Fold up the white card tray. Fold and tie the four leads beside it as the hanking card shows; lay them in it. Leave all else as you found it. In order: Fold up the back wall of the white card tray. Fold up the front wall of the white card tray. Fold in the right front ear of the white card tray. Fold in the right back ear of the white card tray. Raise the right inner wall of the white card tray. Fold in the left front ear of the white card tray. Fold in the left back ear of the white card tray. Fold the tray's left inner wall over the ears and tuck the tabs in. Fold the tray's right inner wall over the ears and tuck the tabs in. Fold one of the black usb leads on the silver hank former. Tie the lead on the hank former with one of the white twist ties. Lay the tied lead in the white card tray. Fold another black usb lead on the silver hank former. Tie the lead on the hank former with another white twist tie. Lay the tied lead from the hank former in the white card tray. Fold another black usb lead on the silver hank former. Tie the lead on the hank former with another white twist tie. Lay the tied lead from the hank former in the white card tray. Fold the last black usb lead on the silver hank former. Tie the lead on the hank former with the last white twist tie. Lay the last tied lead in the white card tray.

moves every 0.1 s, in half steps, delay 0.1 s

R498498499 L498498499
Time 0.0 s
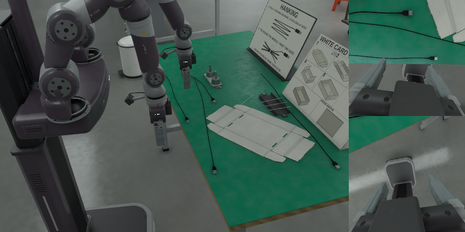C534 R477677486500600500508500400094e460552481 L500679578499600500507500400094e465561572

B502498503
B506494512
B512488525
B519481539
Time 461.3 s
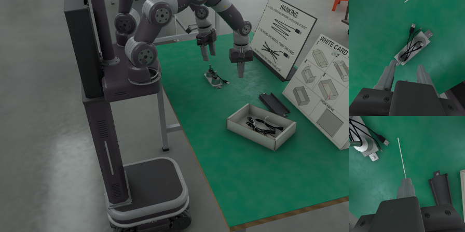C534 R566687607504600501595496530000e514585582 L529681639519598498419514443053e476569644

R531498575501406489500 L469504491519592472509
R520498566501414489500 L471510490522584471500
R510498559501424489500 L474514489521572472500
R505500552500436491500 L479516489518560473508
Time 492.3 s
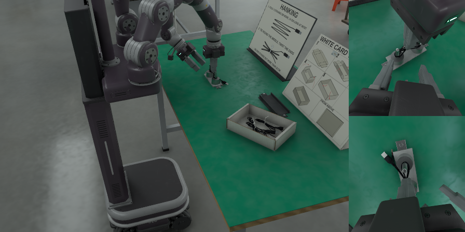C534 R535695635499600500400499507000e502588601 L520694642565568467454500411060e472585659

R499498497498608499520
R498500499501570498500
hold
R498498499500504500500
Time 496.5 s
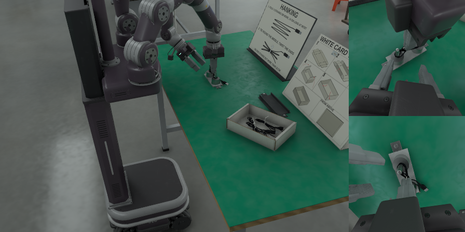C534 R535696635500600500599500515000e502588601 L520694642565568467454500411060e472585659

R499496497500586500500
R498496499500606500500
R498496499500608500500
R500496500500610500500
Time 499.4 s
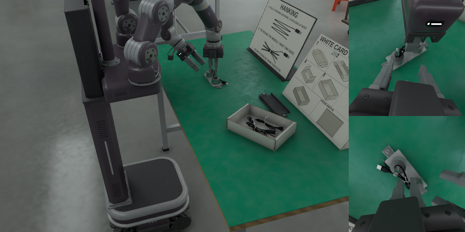C534 R535696635500600500403500523034e502588601 L520694642565568467454500411060e472585659

hold
hold
R498502499500492500500
R498506499500480500500
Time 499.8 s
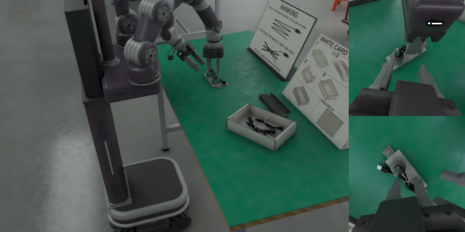C534 R535696635500600500402500519034e502588601 L520694642565568467454500411060e472585659

R498510499500470500500
R498512499500466500500
R498512499500466500500
R500510500500466500500
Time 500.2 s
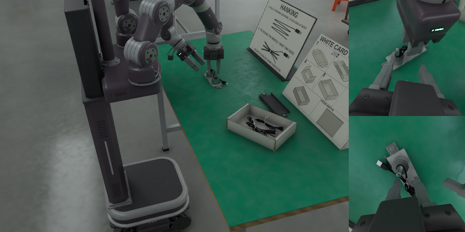C534 R535698635500600500400500498034e503590602 L520694642565568467454500411060e472585659

R500510500500466500500
R498510499500468500500
R498508499502474501500
hold
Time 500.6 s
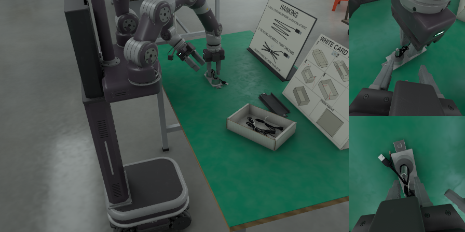C534 R535701635500600500403500476034e504591602 L520694642565568467454500411060e472585659

hold
hold
R498498499501500498483
hold
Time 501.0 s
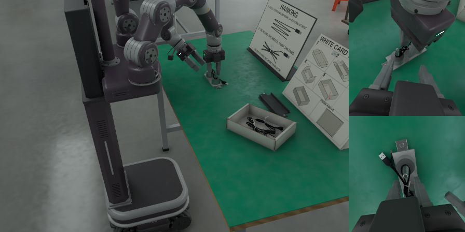C534 R535701635500600500403500474017e504591602 L520694642565568467454500411060e472585659

hold
hold
R499498497500500500491
R499498497500500500491
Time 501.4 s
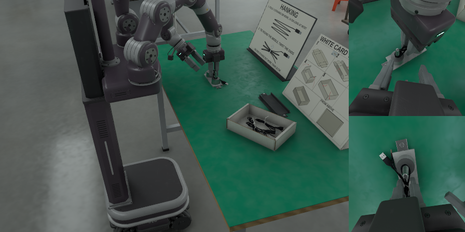C534 R535701635500600500403500474008e504591602 L520694642565568467454500411060e472585659

hold
hold
hold
hold
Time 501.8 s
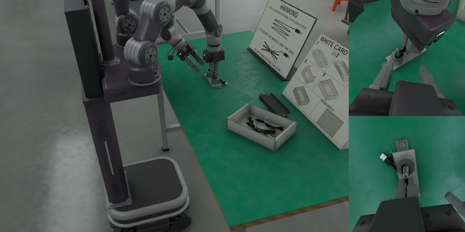C534 R535701635500600500403500474008e504591602 L520694642565568467454500411060e472585659

hold
hold
hold
hold
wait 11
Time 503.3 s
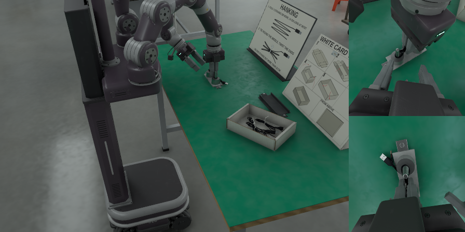C534 R535701635500600500403500474008e504591602 L520694642565568467454500411060e472585659

hold
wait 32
R498494499 L497494532527488505496e483478480
R498488499e500494500 L496488565555476510500e471456460
R498484499e492498494 L491482574563474512500e479454453
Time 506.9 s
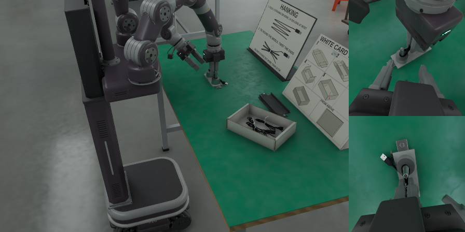C534 R535700635500600500403500474008e504590602 L520692651564576491463520409056e469581655

Re496500495 L489488548542482510500
L493494519520492506500
hold
R498498499 L498500499502498501500
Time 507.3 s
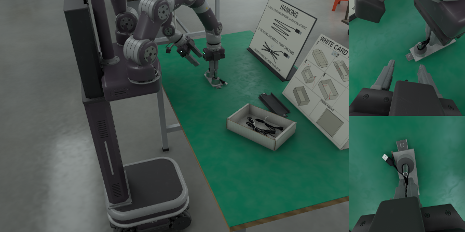C534 R535699635500600500403500474008e503590602 L519691655561579505467531411056e468578651

L498498499
hold
hold
R498494499 L500494522505502507500
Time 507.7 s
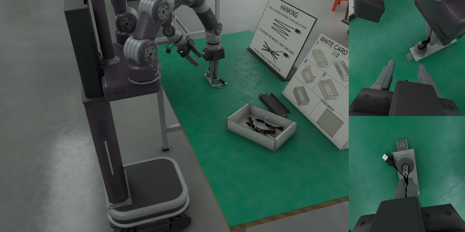C534 R535699635500600500403500474008e503590601 L519691655561579505467531411056e468578651

R498486499 L502488562515504519500
R498480499 L506484589520508531500
R500478500 L511482593516508540500
R500476500 L512482587508508542500
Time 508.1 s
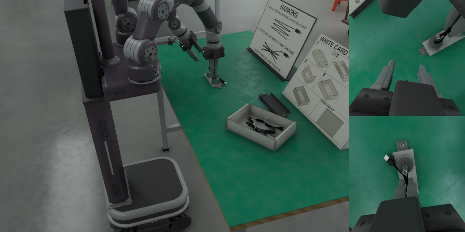C534 R535696635500600500403500474008e502588601 L521688673542590511455531416056e468573657

R502474501 L507480582503504542500
R501470503 L493474575497502541500
R500468500 L474462563492500538500
R496472498500500500495 L453450548489496535500
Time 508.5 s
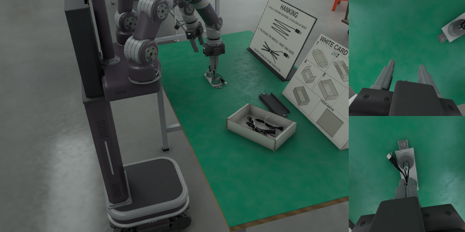C534 R536691636500600500403500474006e501585599 L520683686519598507447516417056e473569665

R497472496 L433440535486492536500
R497470496 L440448521488492528500
R499478497 L469472509
L491492500499498506500
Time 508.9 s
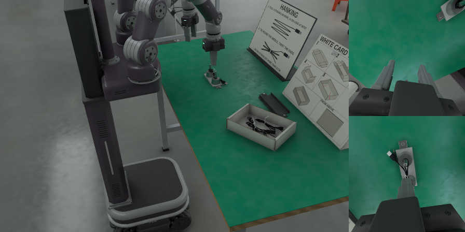C534 R535686635500600500403500474000e500582598 L509674691501600500449501414056e468565667

R499498497
L499500497
hold
hold
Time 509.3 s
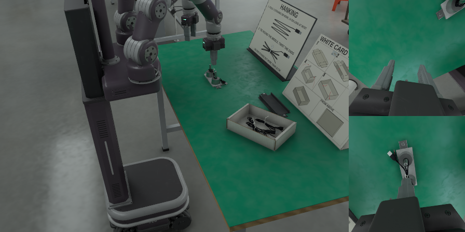C534 R535686635500600500403500474000e500582598 L509674691500600500450500414056e469565667

R498498499
hold
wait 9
R498502499500500500514
R498506499500500500529
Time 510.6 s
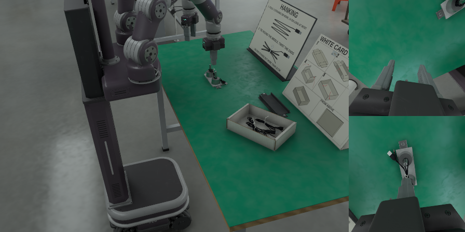C534 R535686635500600500403500474000e500582598 L509674691500600500450500414056e469565667

R497508496
R497510496500500500505
R497518496
R498528499
